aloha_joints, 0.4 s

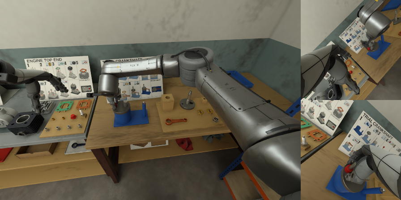R joints 91 22 -86 74 -123 68 -97, 691 85 133, 2 2 -100, 100 -5 1, 33, tips 15 26 134, 26 74 135, 6 75 135, -11 45 66. L joints 54 83 -36 137 74 -73 50, 549 271 324, 0 0 -100, -94 34 0, 104, tips 9 10 133, 25 -112 135, 6 -113 135, -11 -113 131. Torso joints 705. Base. Camera 139 -14 631, 73 -15 -66, -19 -98 0
[0.951, 1.448, -0.635, 2.397, 1.295, -1.280, 0.880, 1.00, 0.009, 0.010, 0.133, 0.025, -0.112, 0.135, 0.006, -0.113, 0.135, -0.011, -0.113, 0.131, 1.582, 0.385, -1.496, 1.286, -2.144, 1.193, -1.685, 0.31, 0.015, 0.026, 0.134, 0.026, 0.074, 0.135, 0.006, 0.075, 0.135, -0.011, 0.045, 0.066, 0.705, 0.000, 0.000, 0.000]

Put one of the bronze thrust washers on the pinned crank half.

[0.951, 1.449, -0.634, 2.397, 1.295, -1.280, 0.880, 1.00, 0.009, 0.010, 0.133, 0.025, -0.112, 0.135, 0.006, -0.113, 0.135, -0.011, -0.113, 0.131, 1.634, 0.411, -1.469, 1.296, -2.078, 1.235, -1.729, 0.31, 0.015, 0.026, 0.134, 0.026, 0.075, 0.135, 0.006, 0.075, 0.135, -0.011, 0.044, 0.071, 0.705, 0.000, 0.000, 0.000]
